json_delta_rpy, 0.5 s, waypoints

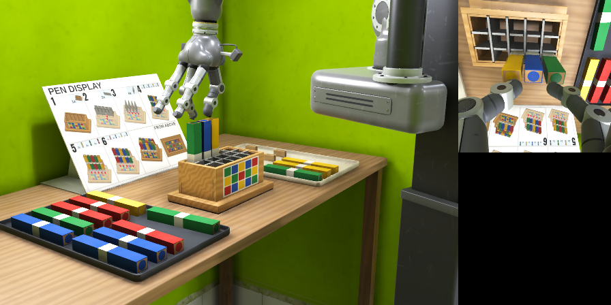R 487 214 221, 4 6 -100, -36 93 4, 33, tips 0 -29 176, 30 117 163, 0 27 178, -30 117 164. Base. Camera -644 863 433, 82 -53 -24, -54 -84 0

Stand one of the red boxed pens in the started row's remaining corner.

{"arm": {"position": {"x": -44.9, "y": 34.5, "z": 14.2}, "rotation": {"roll": 0.2, "pitch": -0.7, "yaw": 0.5}, "thumb": {"thumb_x": 0.0, "thumb_y": -0.5, "thumb_z": -0.1}, "index": {"index_x": 0.0, "index_y": 7.3, "index_z": -6.0}, "middle": {"middle_x": 0.0, "middle_y": 0.3, "middle_z": -0.1}, "ring": {"ring_x": 0.0, "ring_y": 7.9, "ring_z": -6.4}}}
